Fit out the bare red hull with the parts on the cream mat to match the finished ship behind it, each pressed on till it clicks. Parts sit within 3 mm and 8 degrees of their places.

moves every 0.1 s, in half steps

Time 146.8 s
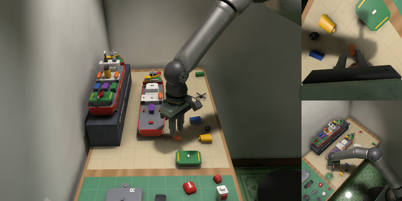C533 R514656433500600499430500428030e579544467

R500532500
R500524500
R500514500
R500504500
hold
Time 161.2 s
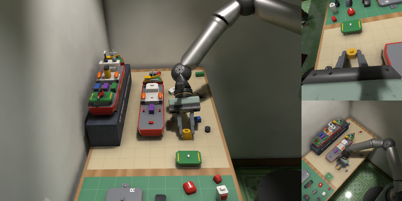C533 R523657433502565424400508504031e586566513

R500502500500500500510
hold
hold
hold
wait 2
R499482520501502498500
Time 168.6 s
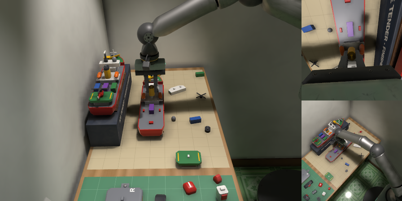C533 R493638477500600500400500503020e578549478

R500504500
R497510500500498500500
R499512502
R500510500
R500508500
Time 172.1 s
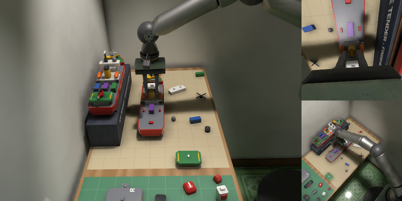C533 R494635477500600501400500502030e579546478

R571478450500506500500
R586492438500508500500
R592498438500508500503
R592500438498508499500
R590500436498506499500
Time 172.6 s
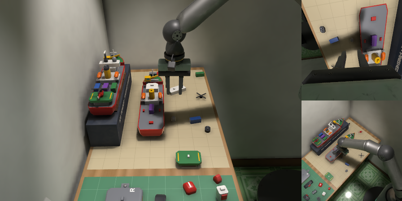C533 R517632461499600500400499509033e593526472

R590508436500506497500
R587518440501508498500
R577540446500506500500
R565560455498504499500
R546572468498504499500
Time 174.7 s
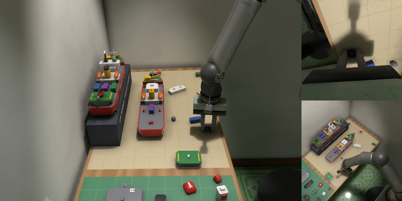C533 R543662443500600500401500517026e590528461

hold
R500500500500500500495
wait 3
R500500500500500500495
hold
hold
R499472502
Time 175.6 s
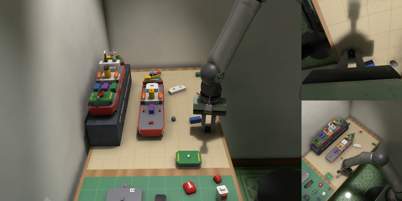C533 R543662443500600500401500517020e590528461

R493446505
R474442520
R448448535500496500500
R432454546498494499500
R427458549500494500500
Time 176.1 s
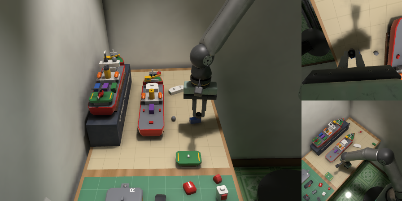C533 R533647450500600500401500515020e594524467

R424460549500494500500
R426460551500494500500
R424462552500494500500
R426462551500494500500
R426460551502496501500
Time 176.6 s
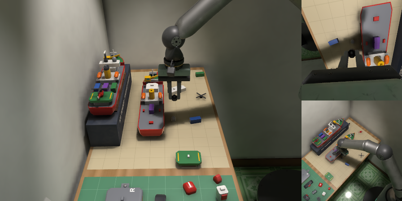C533 R512636464501600500400501509020e589531474

R426460551502496501500
R426464551500494500500
R432472546500494500500
R454500532
R475526515500498503500
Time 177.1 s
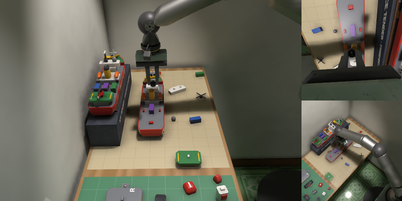C533 R495628475501600500400501504020e580544478

R489522507
hold
R500500500
hold
R500502500500500500492
R500502500496500499500
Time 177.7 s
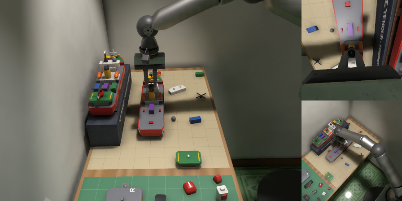C533 R493632477500600500400500504020e579546478

R500502500493500499500
R500504500494500501500
R500506500
R500508500
R500508500
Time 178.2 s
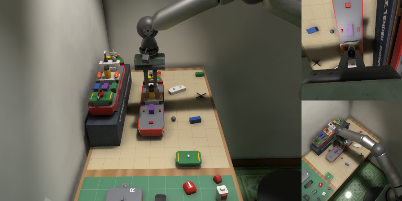C533 R493633477500600496400500504020e579547480

R500508500
R500508500
hold
hold
R500512500
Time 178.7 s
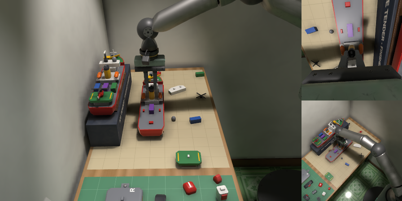C533 R493635477500600496400500504020e579548480

R500520500
R500526500
R500532500
R500536500
R500538500
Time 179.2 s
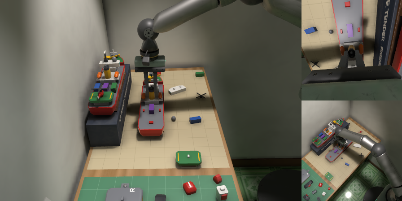C533 R493635477499600496400499504020e579548480

R500538500
hold
hold
R500524500
R500512500
R500504500
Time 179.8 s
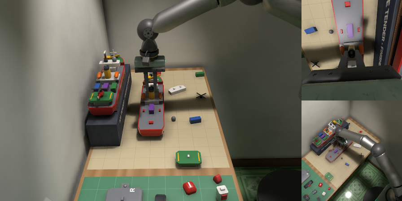C533 R493635477500600496400500504020e579548480

R500498500
hold
hold
R500498500
hold
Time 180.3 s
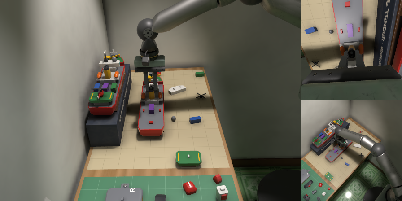C533 R493635477500600496400500504020e579548480

hold
hold
R500504500
R500506500
R500506500
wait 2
R500506500498500499510
R500506500498500499509
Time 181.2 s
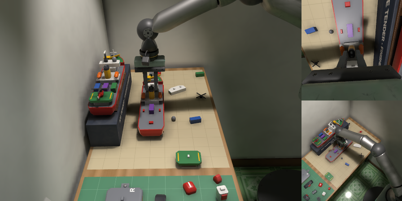C533 R493635477500600496400500504029e579548480

hold
hold
hold
hold
R500472500
R502450501503498500471
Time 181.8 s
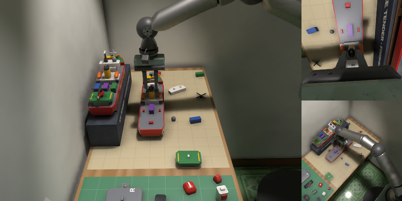C533 R493632477500600496400500504028e579548480

R502462501506498499500
R500490497507500501500
hold
R500500500503500500500
hold
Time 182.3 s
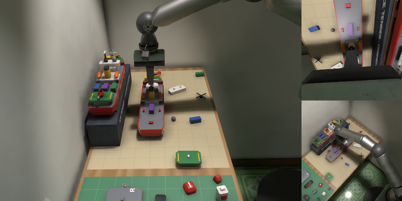C533 R493629477500600500400500503000e580545478

hold
R503506500
R503514500
R501514498
R500512500499502502500
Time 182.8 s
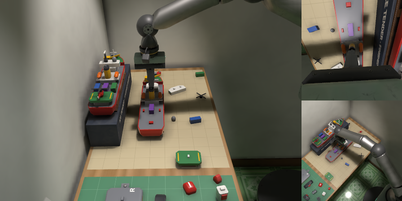C533 R493631476500600500400500503000e579546478

R500510500
R500508500500500500500
hold
R500506500
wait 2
R500512500
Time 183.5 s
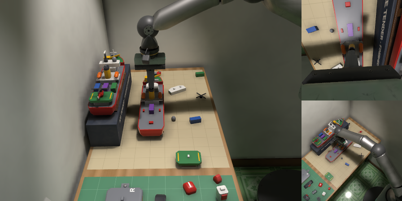C533 R493632476499600500400499504000e579546478

R500520500
R500526500
R500532500
R500536500
R502542501
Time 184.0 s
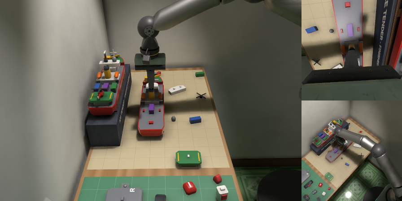C533 R493632476498600500400498504000e579546478

hold
hold
R500526500
R500510500
R500508500
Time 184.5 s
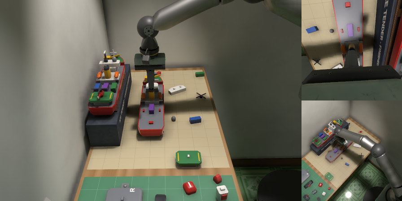C533 R493632476499600500400499504000e579546478

hold
hold
R500516500
R500524500
R502532501
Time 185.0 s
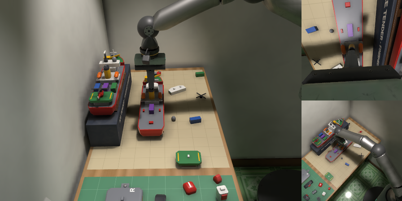C533 R493632476499600500400499504000e579546478

R502540501
R502548501
R500552500
R500554500
hold
hold
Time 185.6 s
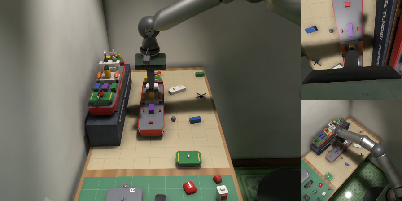C533 R493632476498600500400498504000e579546478

R502532501
R502512501
R500508500
R500508500
hold
hold
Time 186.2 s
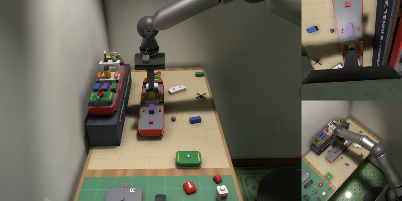C533 R493632476499600500400499504000e579546478

R500502500
R501496498500500500531
R501494498
hold
R499500502498498499500
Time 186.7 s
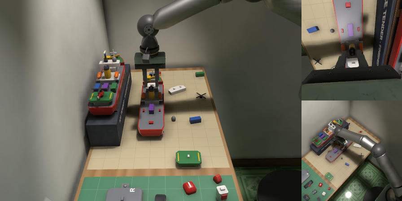C533 R493631476500600500400500504031e580545478

hold
R500500500
hold
hold
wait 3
R499510502
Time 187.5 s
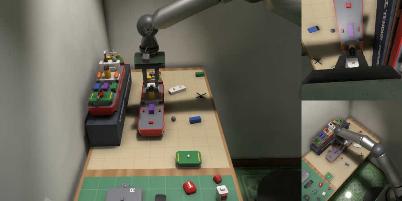C533 R493631476500600500400500503031e580546478

R499520502502502501495
R499522502
R500518500501500498500
hold
hold
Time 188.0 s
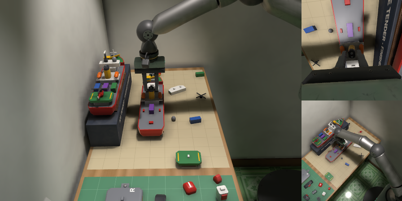C533 R493636477500600501400500504031e578548478

hold
hold
hold
hold
R500502500500500500495
hold
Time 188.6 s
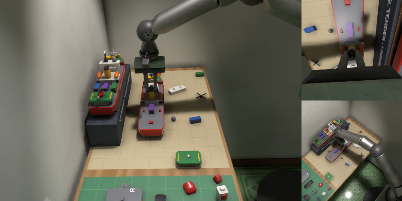C533 R493636477500600501400500504021e578548478

R500500500500500500495
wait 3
R500500500500500500495
hold
hold
R500496500
R500492500
R500490500
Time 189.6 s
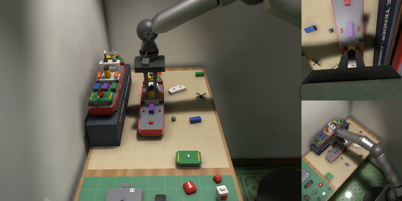C533 R493635477500600501400500504020e579547478

R500490500
hold
R500496500
hold
hold
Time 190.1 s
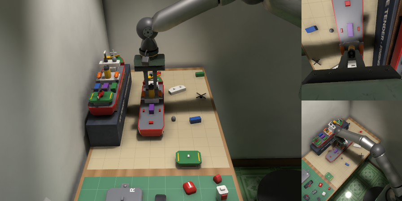C533 R493633477500600501400500504020e579547478

R500504500
R500506500
R500508500
R500508500
R500508500
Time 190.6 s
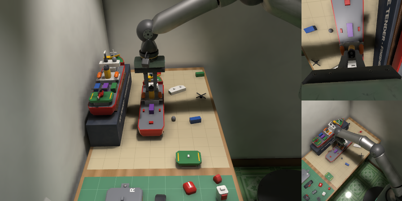C533 R493635477500600501400500504020e578548478

R500506500
hold
hold
R500504500500500500510
R500504500500500500509
hold
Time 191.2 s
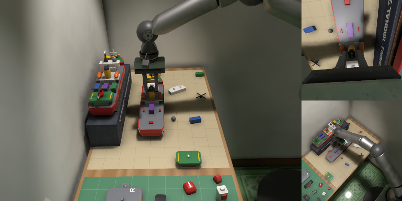C533 R493636477500600501400500504029e578548478

hold
hold
hold
R502472501500504500500
R502450504500510500500
R500460513500526500500
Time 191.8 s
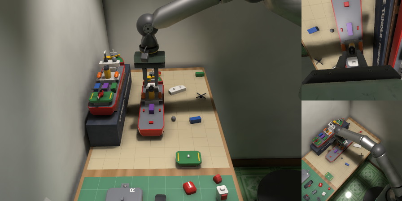C533 R493629477500600501400500510029e580546478

R498490522500546500500
R498506524500554500500
R501512524500556500471
R500516526500556500500
R498520524500554500500
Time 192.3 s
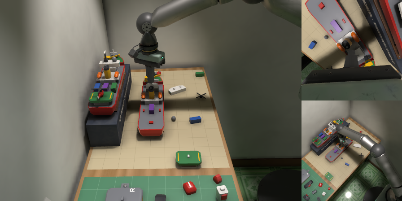C533 R493632484500600501419500558000e579546478

R499528520499544502500
R500536513499532502500
R501524508500518500500
hold
hold
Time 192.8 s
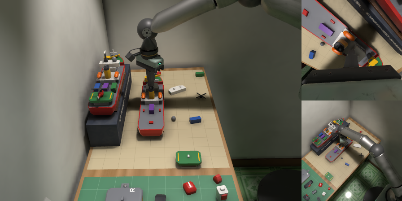C533 R493637487500600500432500574000e578549478

R500508497
R500514497500498500500
R501514498
R500512500
R500510500
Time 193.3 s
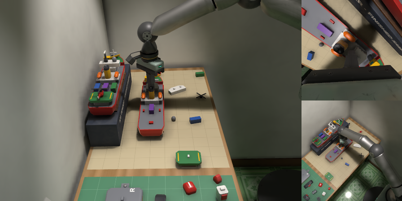C533 R492640486500600500432500573000e577550478

R500508500
R500506500
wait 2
R500512500
R500518500
R500526500
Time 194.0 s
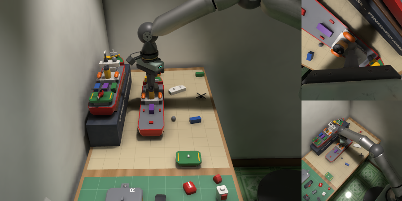C533 R492641486500600500432499573000e577551478

R500532500
R500536500
R500540500
hold
hold
R500524500
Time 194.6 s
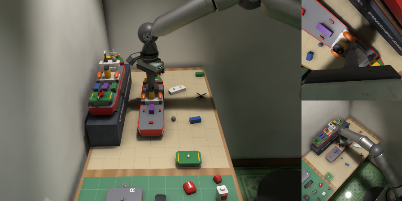C533 R492641486500600501432499573000e577551478

R500510500
R500506500
hold
hold
R502478501
R508450509500502500500
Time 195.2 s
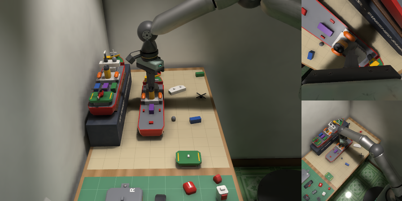C533 R493637487500600500432500573000e577550478

R530444530500508500500
R554460551500514500500
R565476566500518500500
R571492571500520500540
R571512571498520499540
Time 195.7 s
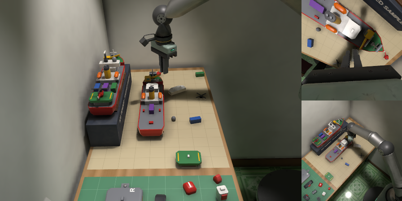C533 R507630500500600501442499581010e588535484

R568526565498518499539
R554552551500514500500
R538574536500510500500
R524580524501508498500
R516568515
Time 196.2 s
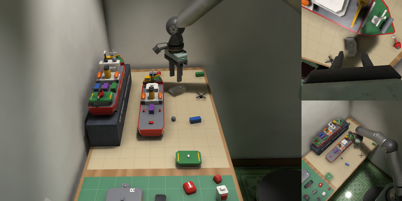C533 R520647514500600500453500588049e591535491

R508540506
hold
hold
hold
R500520500499502502500
R500538500
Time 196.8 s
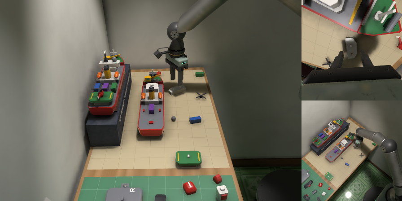C533 R521651514500600500454500589049e589538492

R500544500
R500538500500500500494
R500530500
R500524500
R500512500
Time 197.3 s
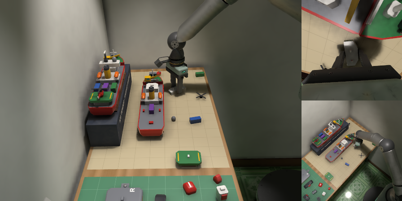C533 R521661514500600500454500589043e586543494

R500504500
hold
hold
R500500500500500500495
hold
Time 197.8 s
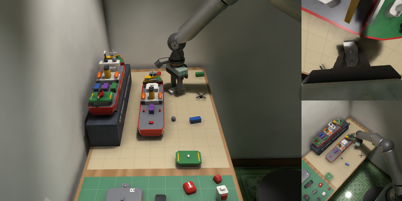C533 R521662514500600500454500589038e586544494

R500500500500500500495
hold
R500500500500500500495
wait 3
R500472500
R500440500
